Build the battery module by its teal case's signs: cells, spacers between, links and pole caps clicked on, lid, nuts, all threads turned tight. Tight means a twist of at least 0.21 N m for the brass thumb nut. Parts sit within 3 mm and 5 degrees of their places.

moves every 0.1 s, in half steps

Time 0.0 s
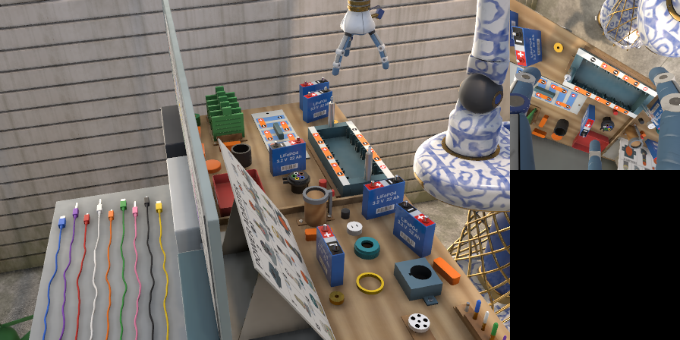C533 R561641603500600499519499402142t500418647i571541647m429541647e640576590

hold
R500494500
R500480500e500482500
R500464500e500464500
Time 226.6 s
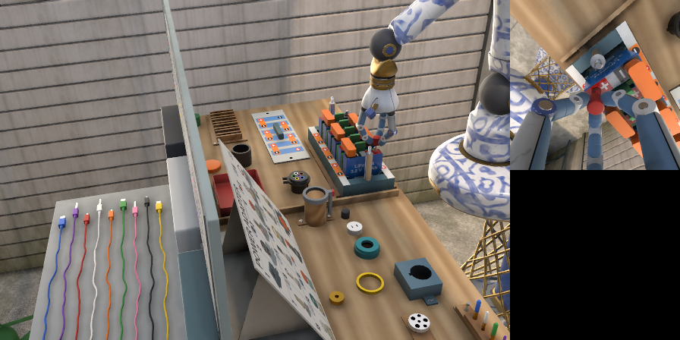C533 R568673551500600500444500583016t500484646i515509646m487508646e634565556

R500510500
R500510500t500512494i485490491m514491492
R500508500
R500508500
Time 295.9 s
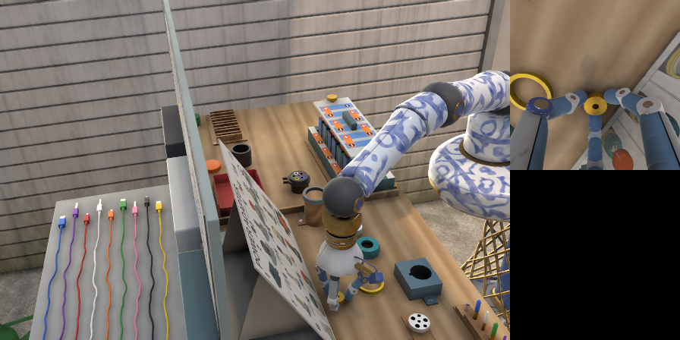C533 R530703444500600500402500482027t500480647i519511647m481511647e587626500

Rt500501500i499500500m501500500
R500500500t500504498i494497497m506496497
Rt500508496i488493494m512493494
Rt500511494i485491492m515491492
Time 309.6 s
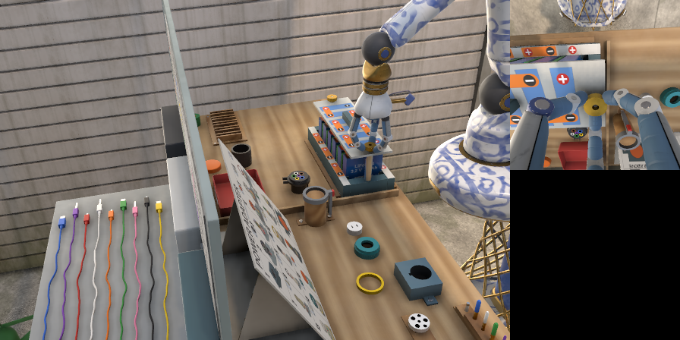C533 R561671540500600500456500410023t500481646i517509646m483510646e628566556

R498498499498606499500
R500498500498606499500
R498500499500606500500
R498500499500606500500
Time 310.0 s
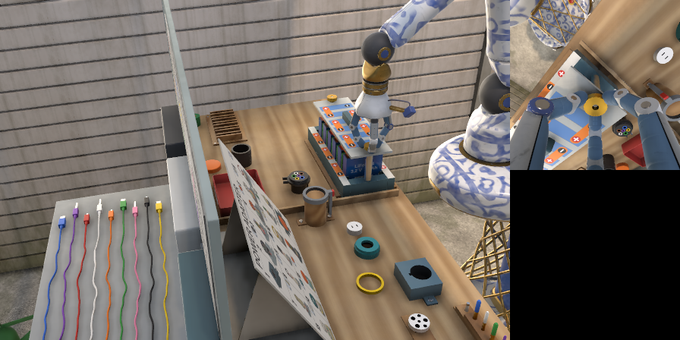C533 R561671540500600500406500466023t500480646i517509646m483510646e628566556

R499500502500606500500
R499500502500606500500
R499500502500606500500
R499500502500606500500t500512494i485495493m513492493
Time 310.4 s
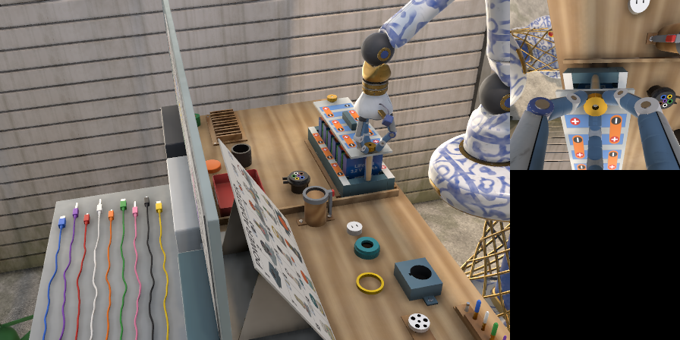C533 R561671540500600500409500542023t500480646i517509646m483510646e628566555

R499500502500606500500
R499500502500606500500
R499500502500604500500
R499500502500606500500
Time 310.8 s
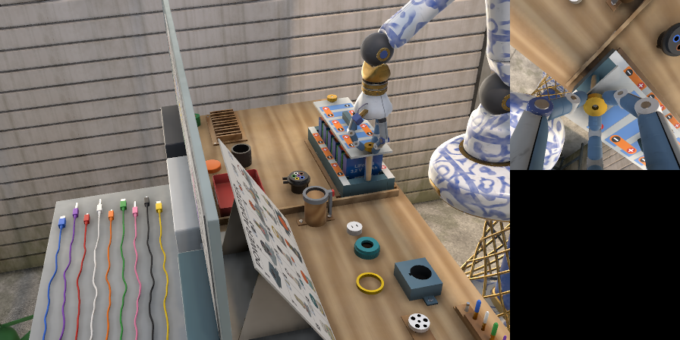C533 R561671539501600500464500593023t500481646i517510646m483510646e628566555

R501500503500606500500
R501500503500606500500
R501500503500606500500
R501500503500606500500
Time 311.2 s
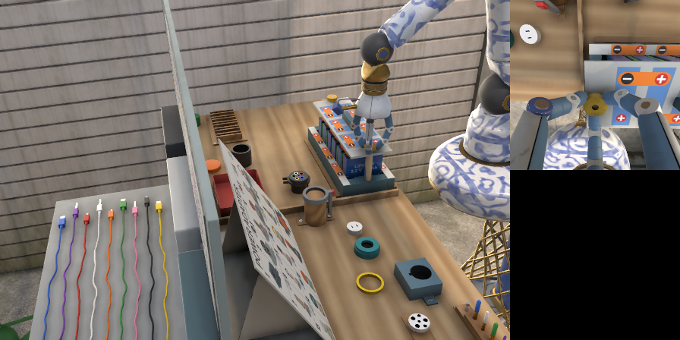C533 R561671539500600500539500592023t500480646i517510646m483510646e628566555

R501500503500602500500
R501500503500584500500
R502498501501562498500
R502498501501536498500
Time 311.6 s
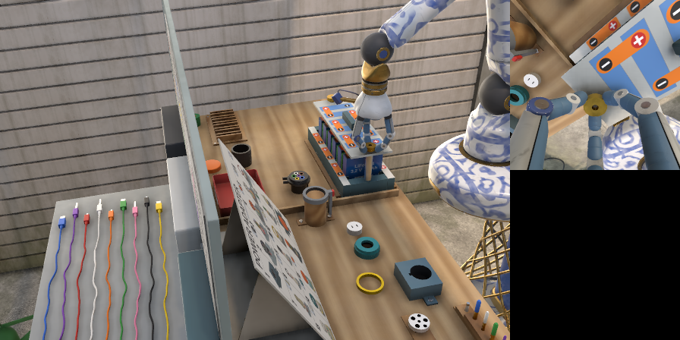C533 R561671540500600499585500553023t500480646i517510646m483510646e628566554

hold
Rt500511495i489497495m511494494
Rt500512495i487496494m513493494
Rt500509496i490496495m511495495
R502498501500496500500t500503499i496498499m504498499
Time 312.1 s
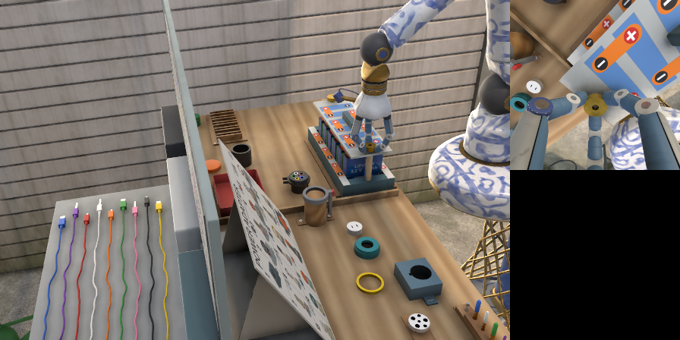C533 R561671540500600500588500547023t500480646i517510646m483510646e628566554

R502498501500494500500t500499500i501500500m499500500
R502498501500488500500t500499500
R502500501500478500500t500498500i502501500m499501500
R500500500500458500500t500498500m498502500
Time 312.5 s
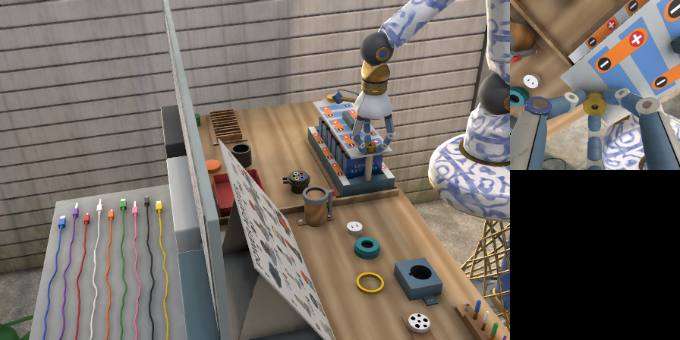C533 R561671540500600500581500558028t500478647i519511646m480511646e628566554

R500500500500438500500t500495500i504503500m496503500
R500500500500418500500i504503500m496503500
R500500500500400500500i504502500
R500500500500392500500
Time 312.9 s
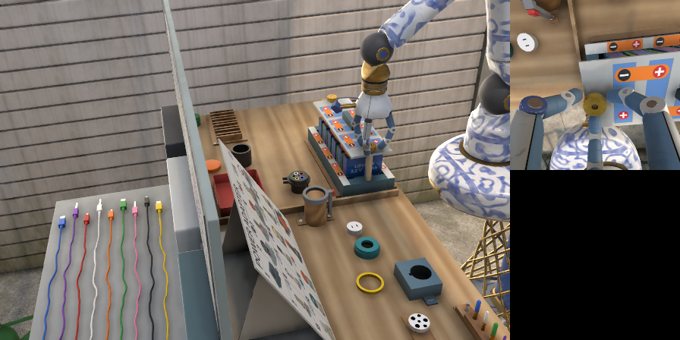C533 R561671540501600500531500595037t500473647i523513646m477513647e628566554

R500500500500390500500t500499500
R499500502500390500500
R500500500500390500500
R500500500500392500500
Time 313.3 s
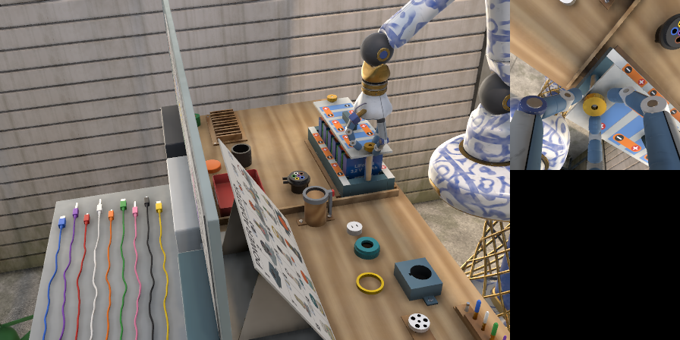C533 R561671540500600501453500589038t500472647i523513646m476514647e628566555

R500500500500392500500
R500498500500390500500
R500498500500390500500
R500500500500390500500
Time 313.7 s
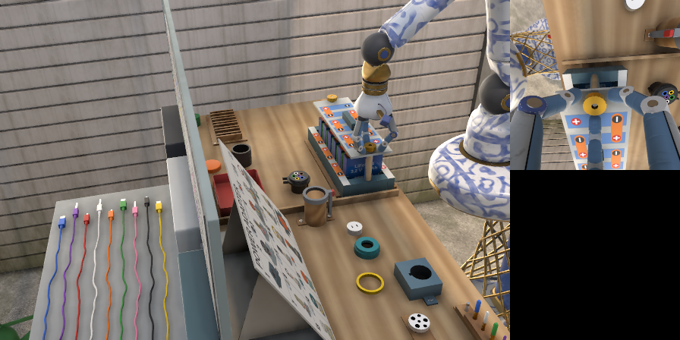C533 R561671540500600501404500528038t500472647i523513646m476514647e628566555

R500500500500390500500
R500500500500390500500
R500500500500392500500
R498500499500392500500
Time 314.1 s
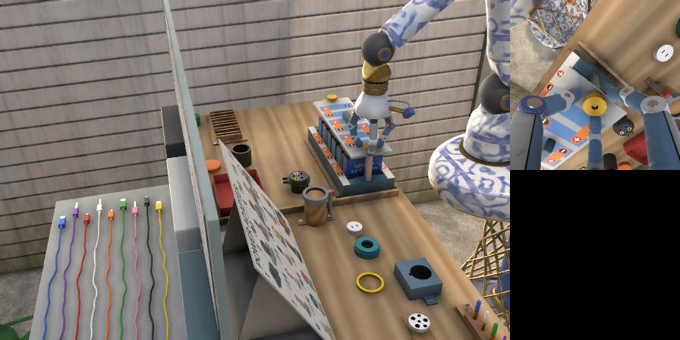C533 R561671540500600500413500451038t500472647i523513646m476514647e628566555

R500498500500390500500
R500498500500390500500
R500500500500392500500
R500500500500390500500
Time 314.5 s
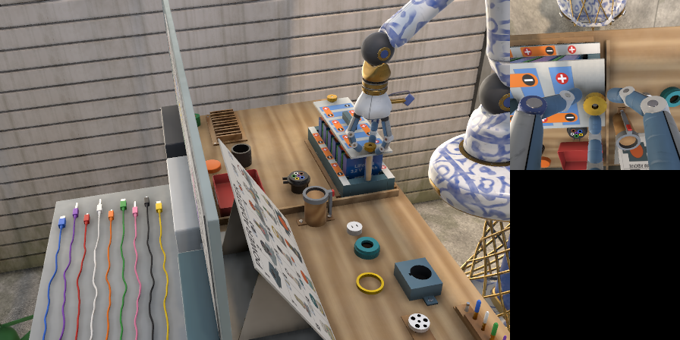C533 R561671540500600500474500403038t500472647i523513646m476514647e628566556

R500500500500390500500
R500500500500390500500
R500500500500390500500
R500500500500390500500
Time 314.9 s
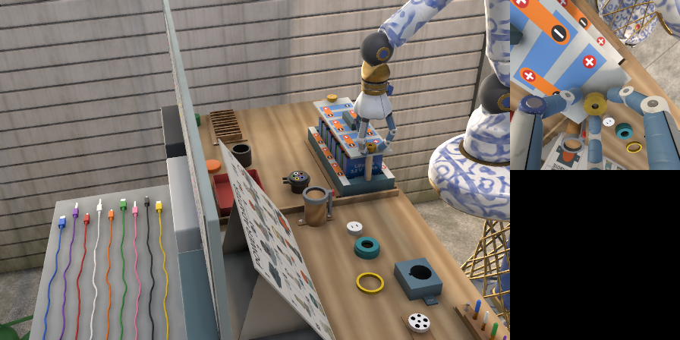C533 R561671539500600499552499415038t500472647i523513646m476514647e627566556

R500500500501390503500
R500500500499390502500
R500498500500394500500t500503500i498499500m502499500
R499498502500408500500t500505500i496498500m504497500
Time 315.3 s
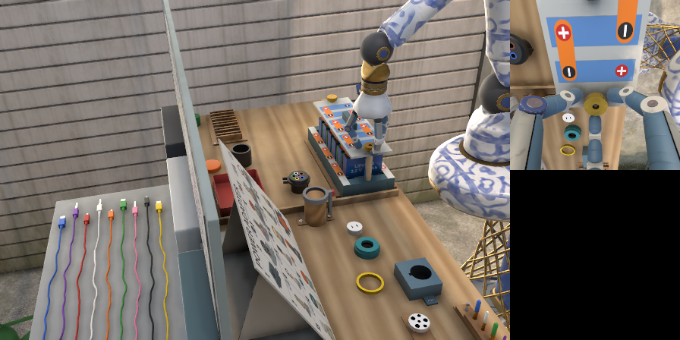C533 R561671539500600499597500475037t500474647i523513646m477513647e627566557

R500500500500426500500t500505500e500500509
R502500501500458500500t500505500i496498500m504497500
Rt500505500i496498500m505498500
Rt500505500i496498500m505498500
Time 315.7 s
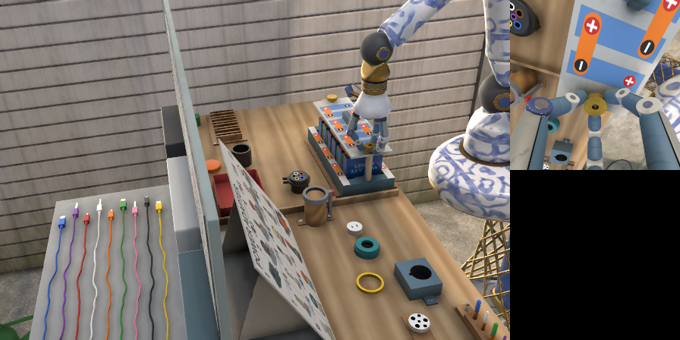C533 R561671540501600500600499501027t500480647i519511647m481511647e627566558

Rt500505500i499499500m500501500
R500500500500504500500t500504498i495497498m506497497
R500500500500522500500t500508496i489494495m512493494
R500500500500546500500t500510495i486492493m515491493
